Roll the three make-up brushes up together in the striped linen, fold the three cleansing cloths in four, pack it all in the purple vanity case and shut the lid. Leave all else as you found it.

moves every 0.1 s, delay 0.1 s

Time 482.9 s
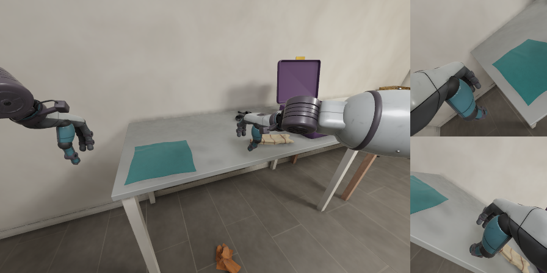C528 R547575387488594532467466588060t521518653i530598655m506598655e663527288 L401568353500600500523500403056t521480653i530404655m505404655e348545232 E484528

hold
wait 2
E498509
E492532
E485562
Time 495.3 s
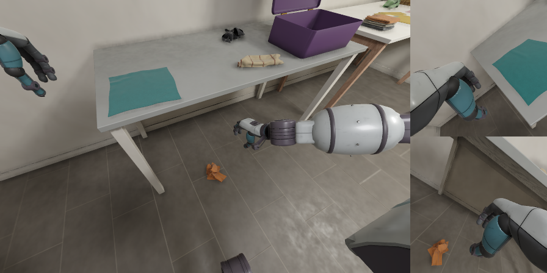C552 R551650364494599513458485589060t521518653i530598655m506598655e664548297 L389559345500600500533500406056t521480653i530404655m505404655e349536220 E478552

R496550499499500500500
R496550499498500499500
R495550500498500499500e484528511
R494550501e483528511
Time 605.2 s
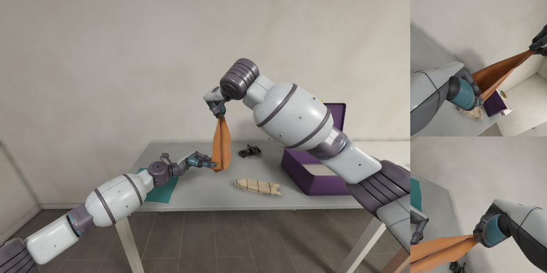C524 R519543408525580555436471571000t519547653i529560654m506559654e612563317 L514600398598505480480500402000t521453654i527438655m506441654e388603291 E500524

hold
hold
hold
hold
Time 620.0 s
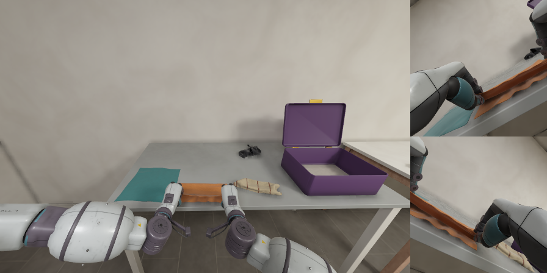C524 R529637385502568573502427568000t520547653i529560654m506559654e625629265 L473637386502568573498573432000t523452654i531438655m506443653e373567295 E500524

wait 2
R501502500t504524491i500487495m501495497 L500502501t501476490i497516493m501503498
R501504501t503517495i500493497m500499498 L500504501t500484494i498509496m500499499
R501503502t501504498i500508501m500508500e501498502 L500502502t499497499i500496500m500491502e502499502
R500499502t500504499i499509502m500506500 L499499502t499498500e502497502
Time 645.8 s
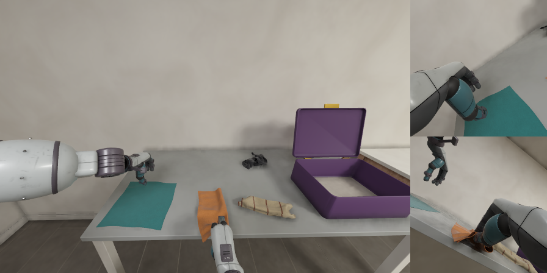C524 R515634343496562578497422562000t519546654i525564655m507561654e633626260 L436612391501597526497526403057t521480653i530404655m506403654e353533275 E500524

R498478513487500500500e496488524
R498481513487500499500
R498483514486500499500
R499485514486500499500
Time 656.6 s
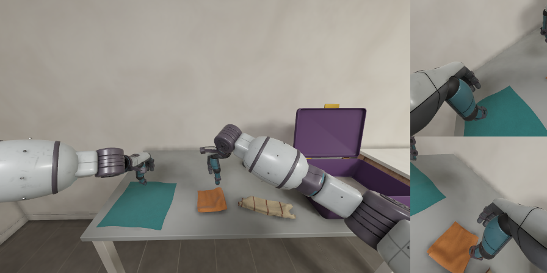C524 R516616393503599488479512597068t521515653i530603655m506603654e613582312 L436612391501597526497526403057t521480653i530404655m506403654e353533274 E500524

R509522490509509502500t500503500i500495500m500495500
R506524491508507502500t500502500i500496500m500496500
R503523494505505501500t500503500
R501520496t500501500i500498500e503508494
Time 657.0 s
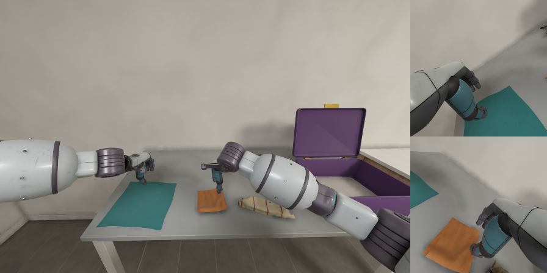C524 R519626389500600500490500600055t521520653i530595655m506595654e619590304 L436612391501597526497526403057t521480653i530404655m506403654e353533275 E500524

R501516498500500499500t500508499i500493499m500496499
R501513499t500501500i500499500m500499500
R500507500i500501500
R500502500
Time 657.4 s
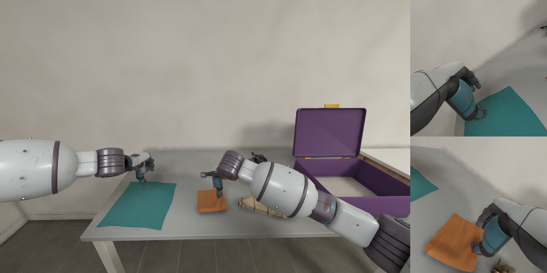C524 R520632389501600500491500600048t521524653i530591654m506593654e620593302 L436612391501597526497526403057t521480653i530404655m506403654e353533274 E500524

Ri500502500m500501500
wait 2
R500502500
R500505500
R500506500
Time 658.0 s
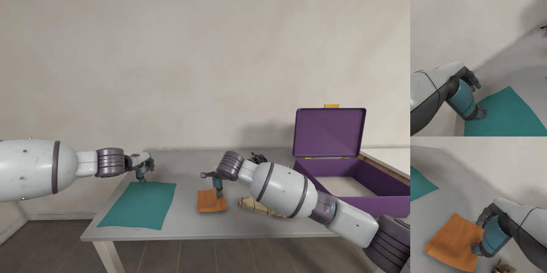C524 R520632389501600500491500600052t521522653i530594654m506594654e620593302 L436612391501597526497526403057t521480653i530404655m506403654e353533274 E500524

R500506500
R500506500
R500506500
R500506500
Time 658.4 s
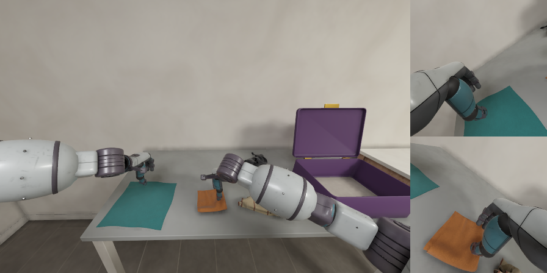C524 R519635389501600500491500600052t521522653i530594654m506594654e620594302 L436612391501597526497526403057t521480653i530404655m506403654e353533274 E500524

R500506500
R500506500
R500506500
R500506500
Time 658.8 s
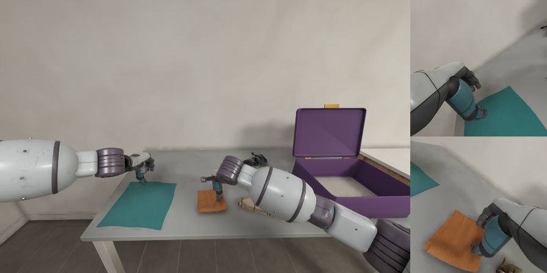C524 R520637389501600500491500600052t521522653i530594654m506594654e620595301 L436612391501597526497526403057t521480653i530404655m506403654e353533274 E500524

R500506500
R500506500
R500506500
R500506500
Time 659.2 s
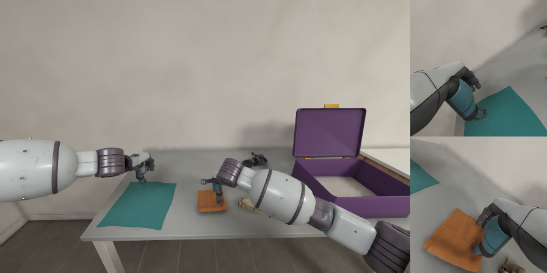C524 R520640389501600500491500600052t521522653i530594654m506594654e620597301 L436612391501597526497526403057t521480653i530404655m506403654e353533274 E500524

R500506500
R500500500
hold
Rm500501501
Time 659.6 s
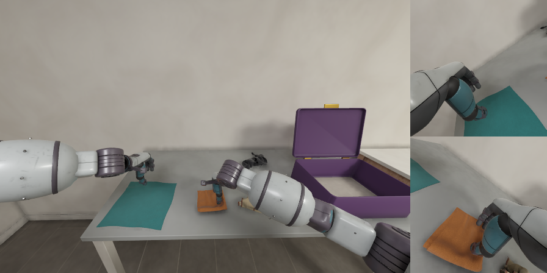C524 R519641389500600501491499600052t521522653i530594654m506594654e620597301 L436612391501597526497526404057t521480653i530404655m506403654e353533275 E500524

hold
hold
hold
hold
R500502500i500500501
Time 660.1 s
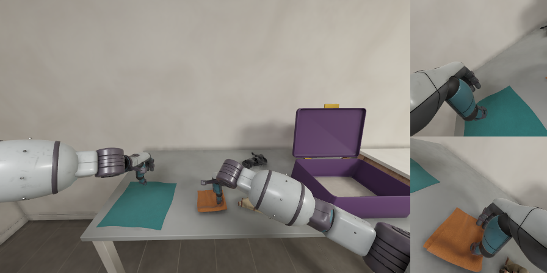C524 R520641389501600500491500600052t521521653i530594654m506594655e620597300 L436612391501597526497526403057t521480653i530404655m506403654e353533275 E500524

R500503500
R500504500m501501500
R500505500
hold
R500505500i501501500m500501500
hold
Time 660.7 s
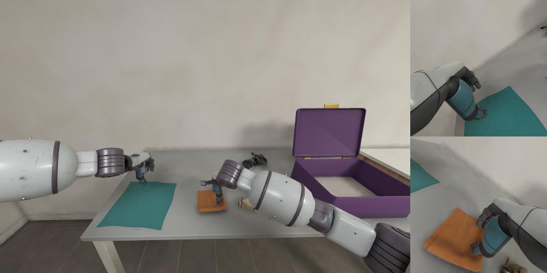C524 R519641389500600501491499600052t521521653i530593655m506594654e620597300 L436612391501597526497526404057t521480653i530404655m506403654e353533275 E500524

hold
R500506500t500501501i500501500
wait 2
Ri500501499
Rt501500500m499501501
Ri500501500
hold
R501505498
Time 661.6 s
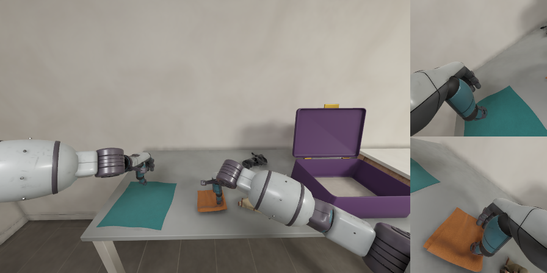C524 R519641389501600500491500600052t521522654i530594654m505594654e619597301 L436612391501597526497526404057t521480653i530404655m506403654e353533275 E500524

R501504494499501501500m500502501
R501504491
R502503488
R503503486499501500500m501499500
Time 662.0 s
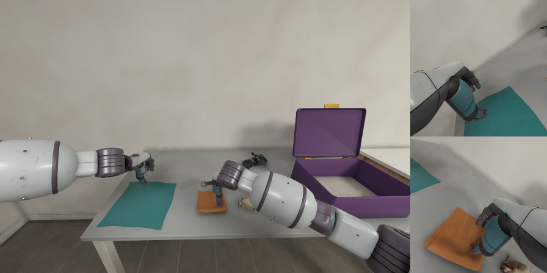C524 R520641386500600500492500600053t521523654i530595655m505596655e620598299 L436612391501597526497526403057t521480653i530404655m506403654e353533275 E500524

R503503485t501499499
R504503484499501500500i500499500
R505503484499501500500m500499500
R506503483t500499500m500498500
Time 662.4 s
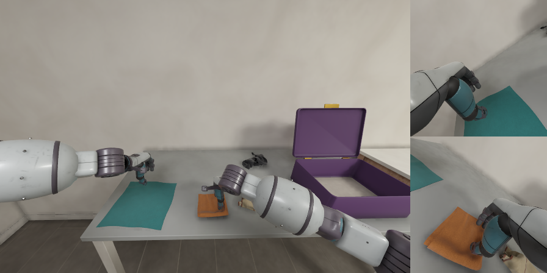C524 R521641380500600501493499600053t522522653i530595655m506596654e623599297 L436612391501597526497526403057t521480653i530404655m506403654e353533275 E500524

R506503482499501500500t499500500m500499500
R506503482t499504500i500497500m500499500
R507503482498502500500t500508500i500494500m500498500
R507502482
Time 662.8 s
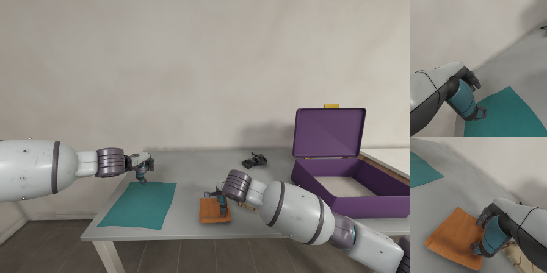C524 R524641373500600501494499600050t522524653i530594655m506595654e627600293 L436612391501597526497526404057t521480653i530404655m506403654e353533275 E500524

R507503482499501500500t500504500m500497500
R507503483t499501500m500497500
R508502484499501500500t499499500
R507503485
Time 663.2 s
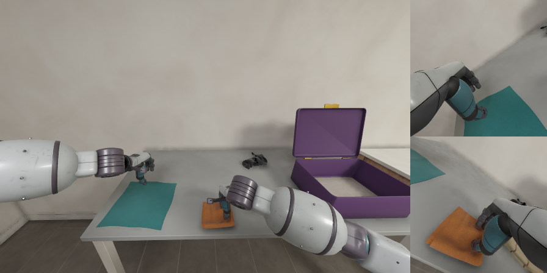C524 R527641366500600501496499600041t522530653i530590655m506592654e631600289 L436612391501597526497526403057t521480653i530404655m506403654e353533275 E500524

R507503486499501500500m500499500
R506503488t500499501
R505503489t500498501
R504503493
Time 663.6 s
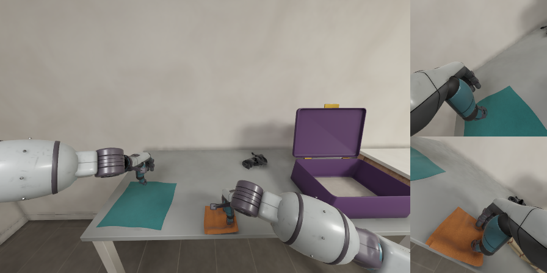C524 R529641361499600501497499600041t522529653i530590655m506591654e635601286 L436612391501597526497526404057t521480653i530404655m506403654e353533275 E500524

Rt500499500m500498501
R501503499499501499500
hold
R500503499499500500500
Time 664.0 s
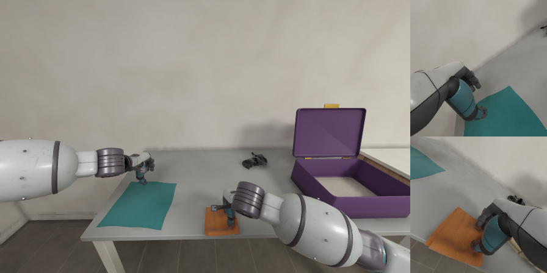C524 R530641360500600500498500600041t522528653i530589655m506590655e636601285 L436612391501597526497526403057t521480653i530404655m506403654e353533275 E500524

hold
R500500500500500500500
R500496500499500500500t500499500i500501500m499500500
R501492500t500495500i500503500m499503500
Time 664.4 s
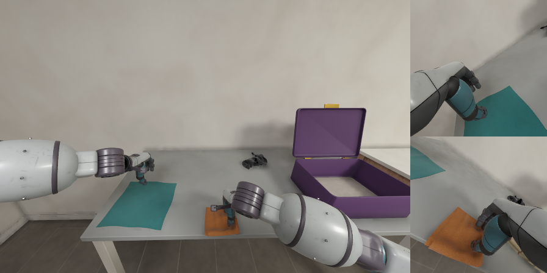C524 R530640360500600501498499600041t522528653i530589655m506590655e636601285 L436612391501597526497526403057t521480653i530404655m506403654e353533275 E500524

R501484500t500493500i500506500m500506500
R500477500t500493500i500506500m500506500
R497473501
R495474503500501500500e494490513
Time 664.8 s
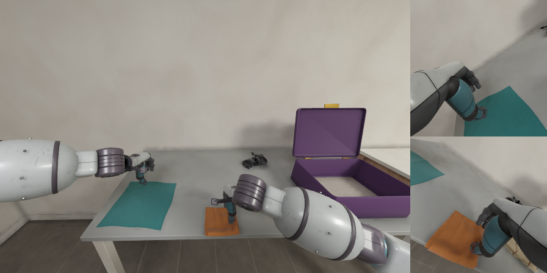C524 R530633360500600500498500600054t522521653i530595655m506596655e635599286 L436612391501597526497526403057t521480653i530404655m506403654e353533275 E500524

R491475506e490490516
R488476508499501500500e486491518
R485478509499501500500
R486481509
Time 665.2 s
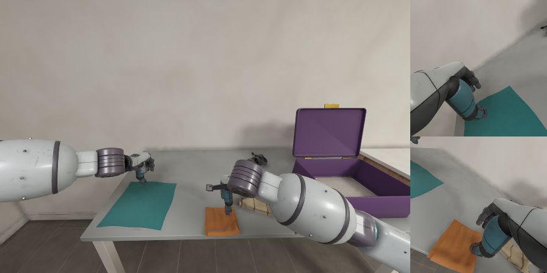C524 R526622362500600499499501600056t521520653i530596655m506596655e632595292 L436612391501597526497526403057t521480653i530404655m506403654e353533275 E500524

R487485508
R490489507
R494494504
hold
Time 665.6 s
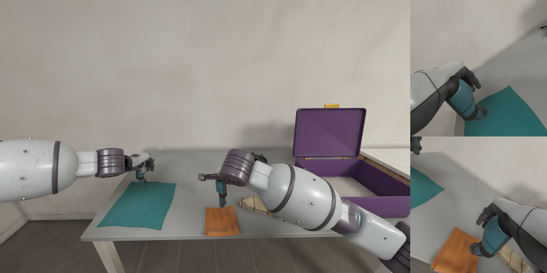C524 R521617365500600499499501600056t522520653i530596655m506596655e626593298 L436612391501597526497526403057t521480653i530404655m506403654e354533275 E500524

hold
R500500500
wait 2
B500503500
B500507500
B501512500
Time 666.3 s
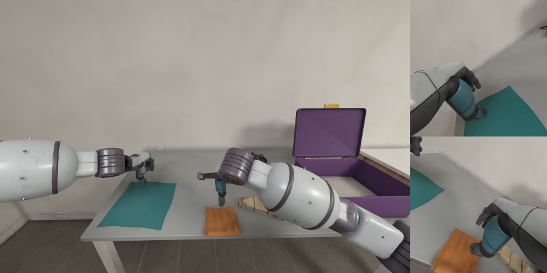C524 R520617366500600499499501600056t522520653i530596655m506596655e625593299 L435612391501597526497526403057t521480653i530404655m506403654e353533275 E500524

B501516500
B501520500
B501524501
B502527501
